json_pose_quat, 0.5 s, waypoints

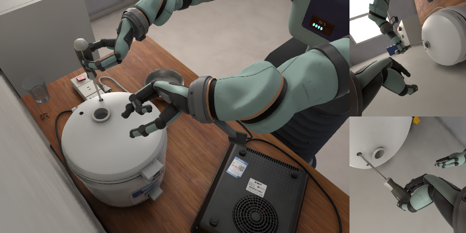R 689 -272 393, 89 -44 -11, 44 90 -7, 23, tips 14 20 104, 20 56 105, 5 56 105. L 723 -48 427, 85 -25 -47, 28 96 0, 15, tips 13 -20 104, 13 -59 105, 5 -37 62. Camera 834 185 778, -39 -45 -80, -76 65 1
{"right": {"position": [0.689, -0.272, 0.393], "rotation": [0.643, 0.144, 0.731, -0.176], "gripper": 0.023, "thumb": [0.014, 0.020, 0.104], "index": [0.020, 0.056, 0.105], "middle": [0.005, 0.056, 0.105]}, "left": {"position": [0.723, -0.048, 0.427], "rotation": [0.510, 0.122, 0.848, -0.073], "gripper": 0.015, "thumb": [0.013, -0.020, 0.104], "index": [0.013, -0.059, 0.105], "middle": [0.005, -0.037, 0.062]}}

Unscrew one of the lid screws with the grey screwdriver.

{"right": {"position": [0.705, -0.269, 0.394], "rotation": [0.509, 0.411, 0.616, -0.438], "gripper": 0.008, "thumb": [0.017, 0.035, 0.100], "index": [0.019, 0.048, 0.102], "middle": [0.005, 0.050, 0.103]}, "left": {"position": [0.724, -0.046, 0.427], "index": [0.012, -0.059, 0.105], "middle": [0.005, -0.037, 0.063]}}
